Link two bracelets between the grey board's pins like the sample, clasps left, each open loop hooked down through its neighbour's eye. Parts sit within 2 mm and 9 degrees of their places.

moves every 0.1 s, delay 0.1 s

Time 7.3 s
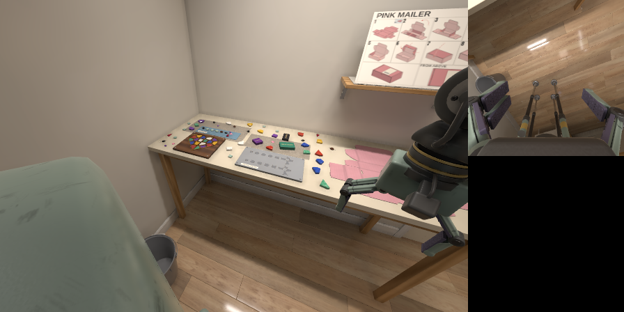C536 R571573295500600500571500430120e587538210 E545536

hold
B503500503
B510502511
B521504523
B532506535
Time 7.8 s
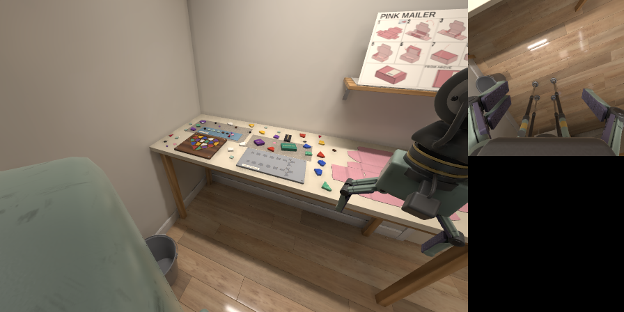C536 R571573295500600500571500430120e587538208 E545536

B541508545
B550510555
B557512563
B562513568
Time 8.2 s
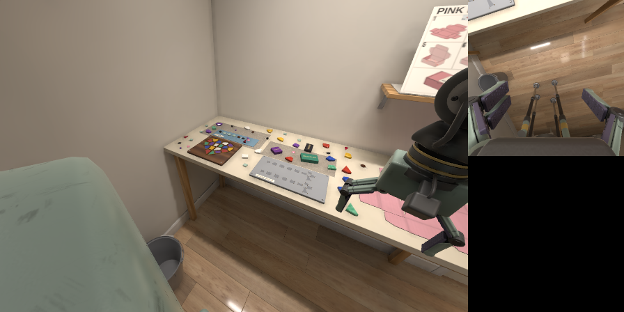C536 R571573295500600500571500430120e586538205 E545536

B567515574
B568515576
B568516576
B568516576
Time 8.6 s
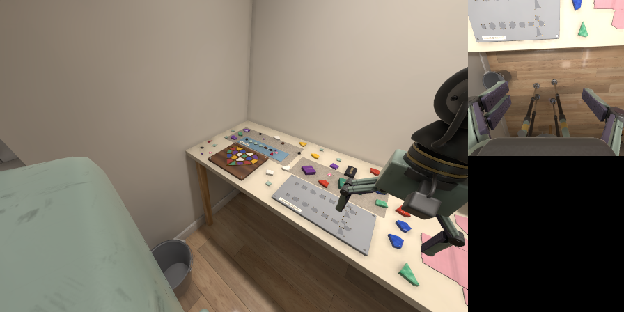C536 R571573295500600500571500430120e585538204 E545536

B565515573
B560513568
B557512563
B548510553
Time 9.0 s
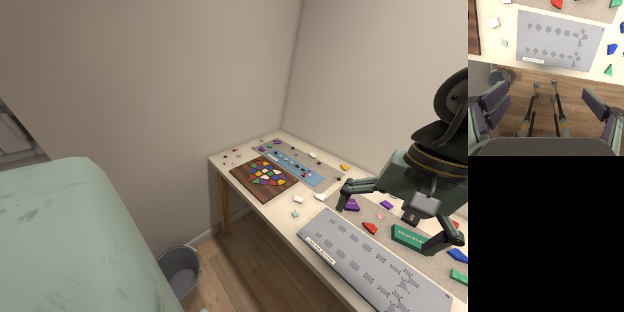C536 R571573295500600500571500430120e586538205 E545536

B540508544
B530506533
B520504523
B509501511
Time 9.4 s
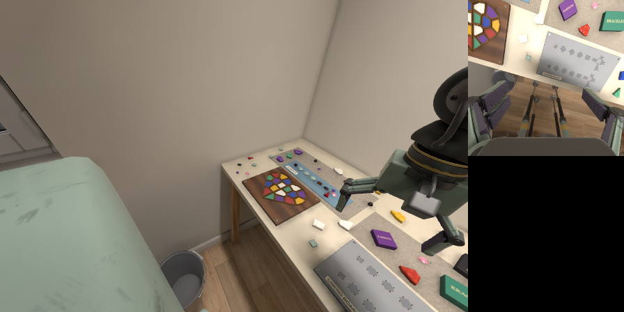C536 R571573295500600500571500430120e587538208 E545536

hold
hold
hold
hold
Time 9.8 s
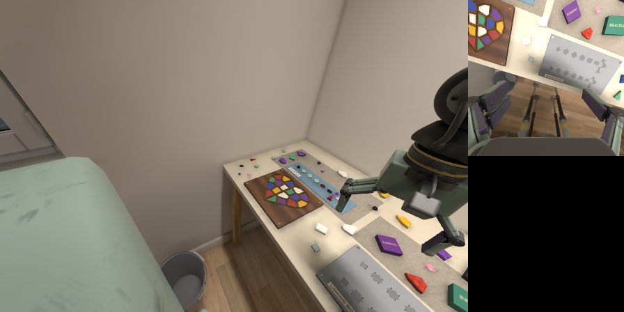C536 R571573295500600500571500430120e587538210 E545536

hold
hold
E487503
E462509
E427516
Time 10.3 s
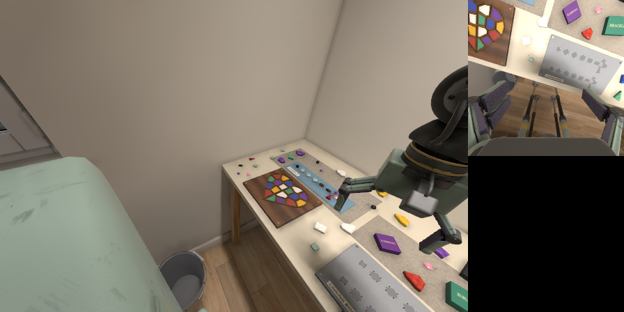C536 R570573296500600500573500432120e588538211 E544536

E395524
E370529
E360532
E363531
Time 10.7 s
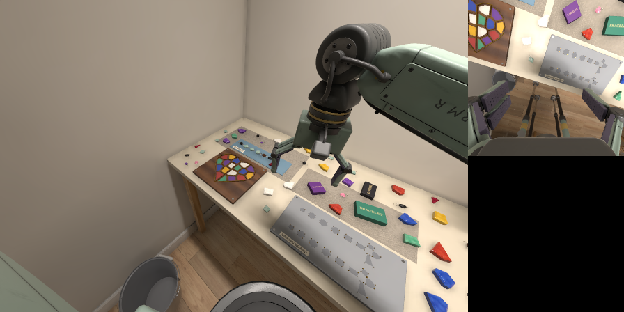C542 R535571319500600500595500468120e587536250 E519542

E381527
E412520
hold
hold
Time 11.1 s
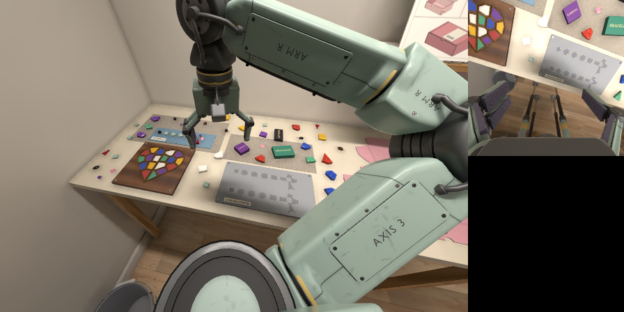C548 R489569325500600500599500516120e567534288 E492548

hold
hold
hold
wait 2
R499504507500504500460
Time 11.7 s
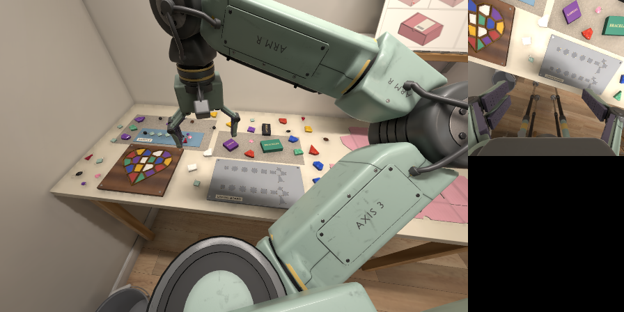C549 R484568325500600500598500521120e564534291 E489549

R499510515500510500460
R497518530500519500460e494504513
R496524543500528500460e490509522
R494531555500535500460e486516531
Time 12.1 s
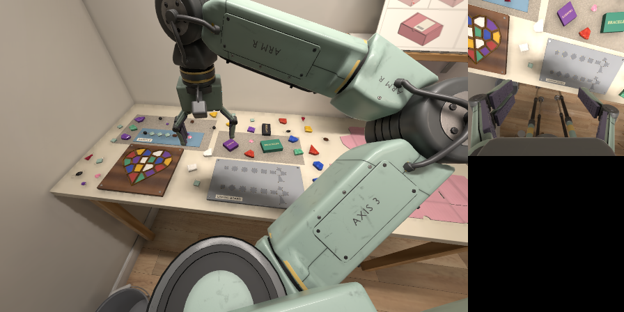C549 R483572331500600500600500507106e562534294 E489549

R493537563501541500460e483519534
R492541567501543500460
R492542568501544500460
R493541566501543500460
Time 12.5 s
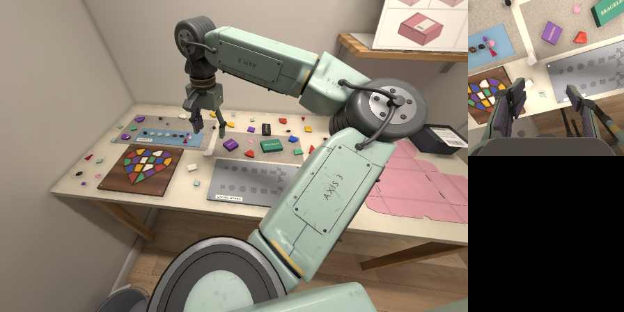C549 R480587355500600499589499454070e555540307 E489549

R493539566502543500464
R493536568502543500500
R493532565502542500500
R494527562502540500500
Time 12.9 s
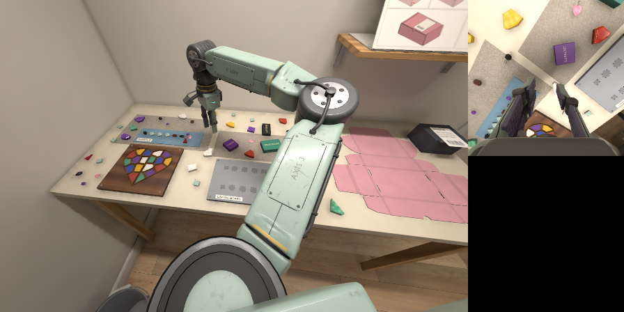C549 R477603383500600498546499411034e541546320 E489549

R494523556502536500500
R495516542502528500500
R496512528502519500500
R498508514501509500500
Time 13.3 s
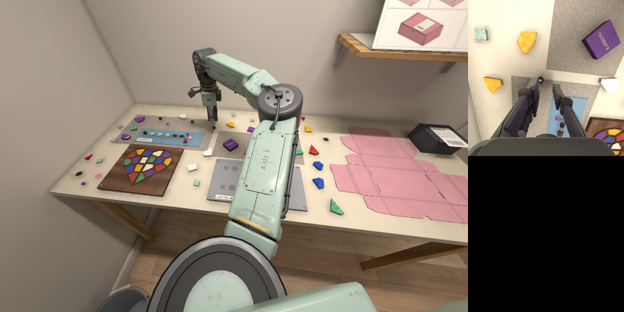C549 R475612405500600499497499400025e525553330 E489549

R499506506501503500500
hold
hold
hold
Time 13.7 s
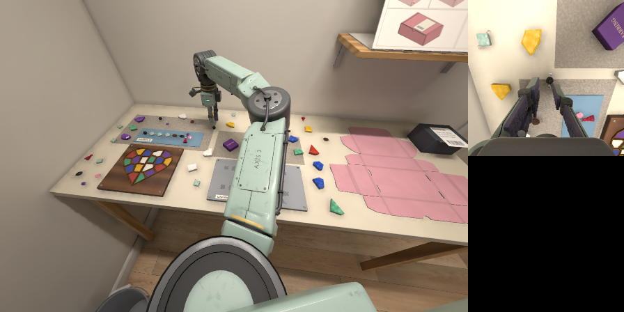C549 R474615409500600500489500401025e521555332 E489549

hold
hold
R501501498500501500500
R501503497
R502506496500502500500
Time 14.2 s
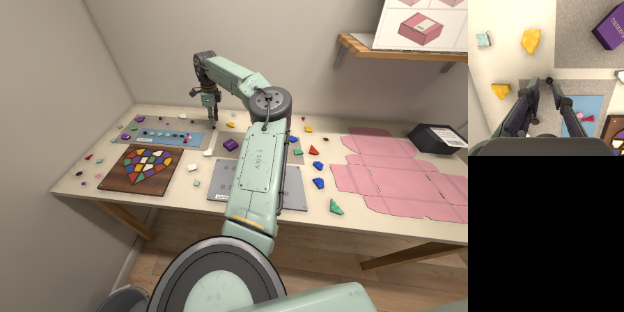C549 R474615408500600500488500401025e522555331 E489549

R502509496
R502512496500502500500
R501514497
R501514498
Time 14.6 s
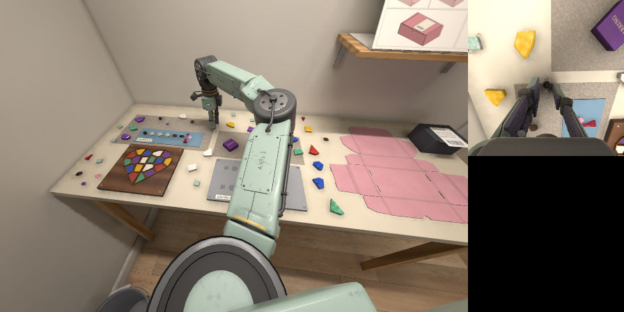C549 R475619407500600500486500401025e524556331 E489549

R501513499
R501508500
R500505500
hold
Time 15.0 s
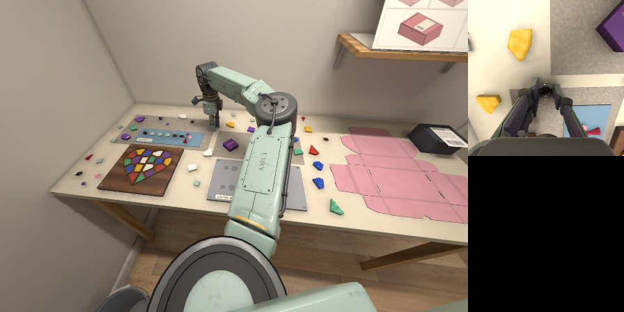C549 R475623406500600500486500401025e526558331 E489549

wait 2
R500500500
R500497500
hold
R500497500
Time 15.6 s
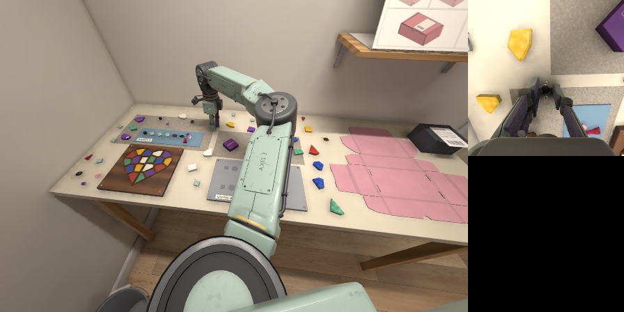C549 R475623406500600500486500401025e526558331 E489549

hold
hold
R500500500500500500486
hold
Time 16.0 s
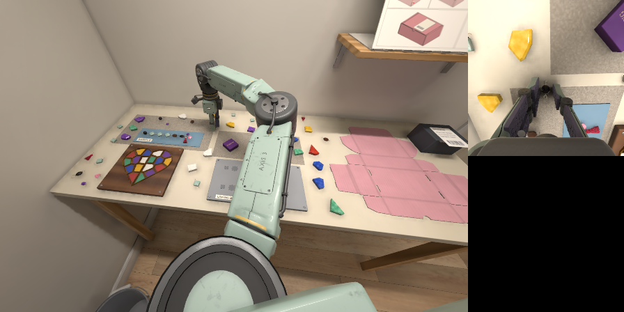C549 R475622406500600500486500401025e526558331 E489549

hold
hold
hold
hold
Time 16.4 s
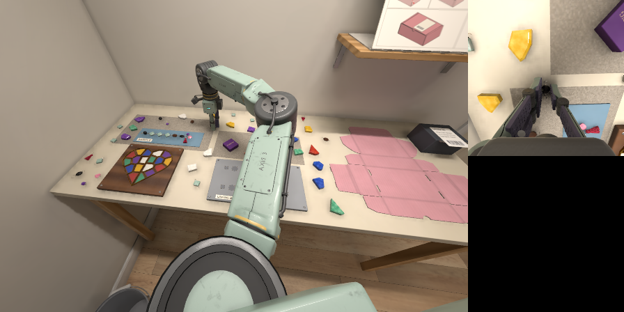C549 R475622406500600500486500401015e526558331 E489549

R500499500
R500496500
R500491500
R500485499
R500482497
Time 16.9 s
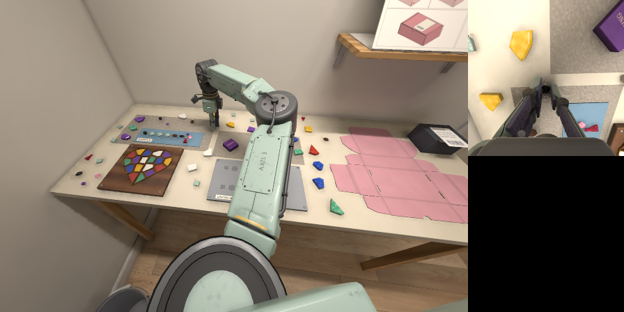C549 R475621406500600500486500401015e525557331 E489549

R502481488
R504483477
R506489462
R508495452
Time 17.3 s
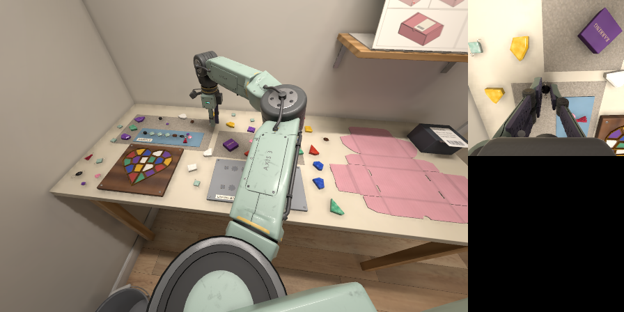C549 R476613401500600501486501401015e530552328 E489549

R510500445499499500500e541491474
R510500442e540500475
R510501441
R510500439
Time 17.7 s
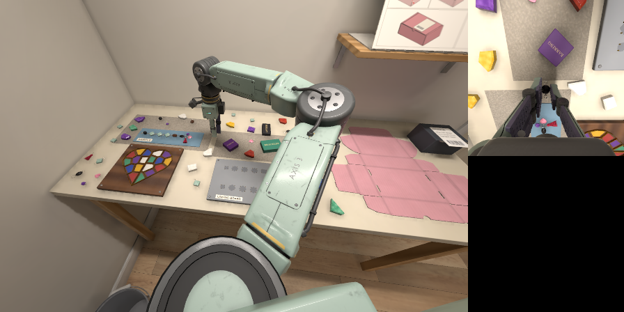C549 R480612380500600501486501401015e546548318 E489549

R509500440e533506473
R509500439e532510473
R510501441498499500500e530506471
R510501440
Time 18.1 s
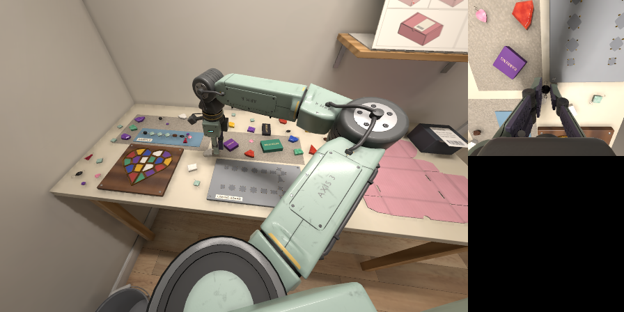C549 R484612356500600501487501401015e560549306 E489549

R509503443
R508504448
R507506459
R505507470
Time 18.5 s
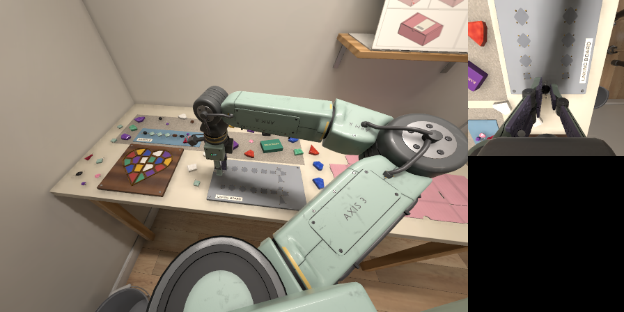C549 R489613332501600501488501401015e570548293 E489549

R502507484
R500505494
hold
hold
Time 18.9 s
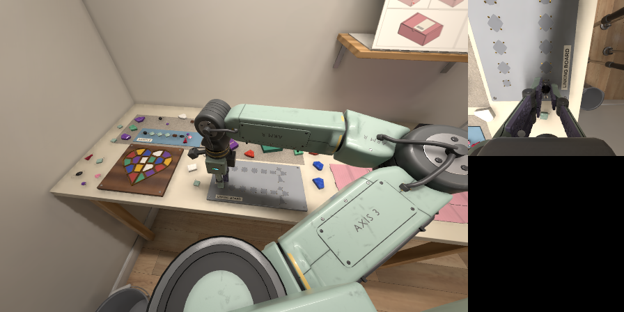C549 R490615324500600500487500401015e573549289 E489549

hold
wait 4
R501500500
R501501499
R502502499501499501500
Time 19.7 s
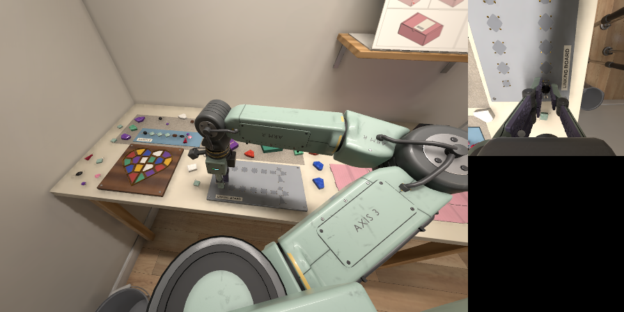C549 R490616324500600500487500401015e573549289 E489549

R502503499
R502504500
R501505500
R500506500
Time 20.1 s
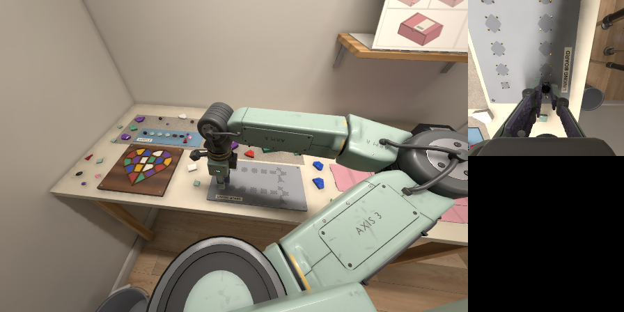C549 R491617324499600501488501401015e574550288 E489549

R500506499
R500505500
R500503500
hold
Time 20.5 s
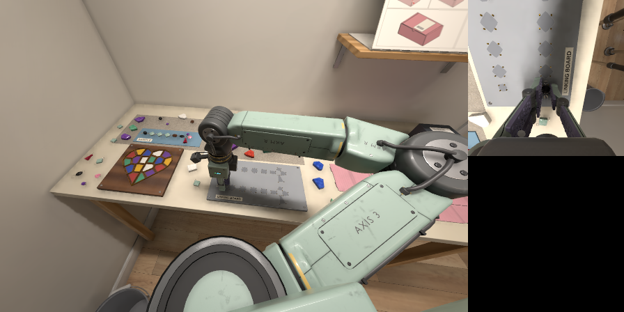C549 R491619323500600501488500401015e574551288 E489549

R499501500
hold
hold
R500501500500500500519
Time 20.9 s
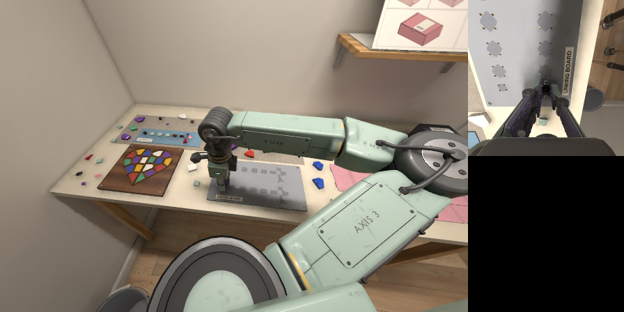C549 R491619323500600501488501401015e574551288 E489549

hold
hold
hold
hold
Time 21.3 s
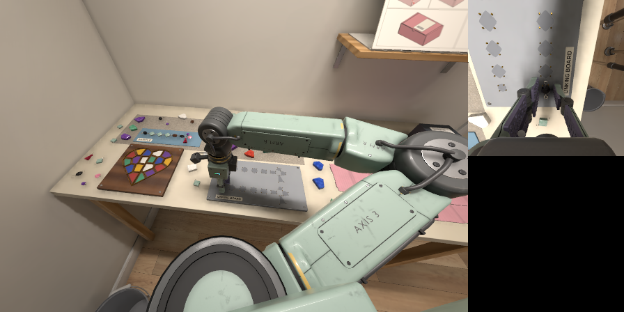C549 R491620323500600501488501401031e574551288 E489549

hold
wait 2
R500497500
R500493500
R499489501
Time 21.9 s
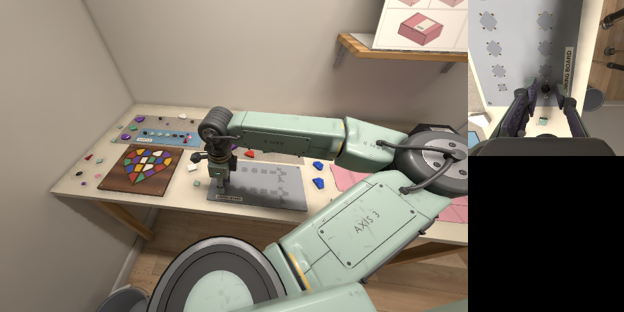C549 R491619323500600501488501401034e574551288 E489549

R496487501499499500500
R487486503499496500500
R475488506500493500500
R460493510500489500500
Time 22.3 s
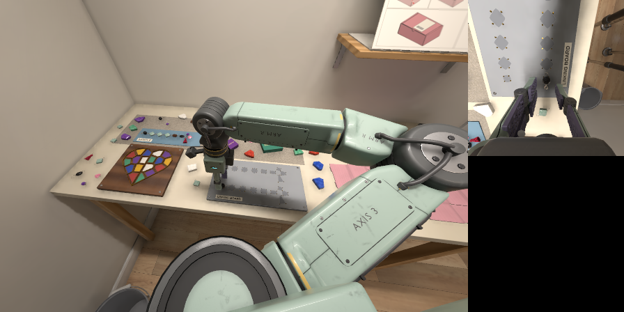C549 R487613324499600500492500400034e572549290 E489549

R447497513500485500500
R440500515500483500500
R436500516501481500500
R435500516501481500500
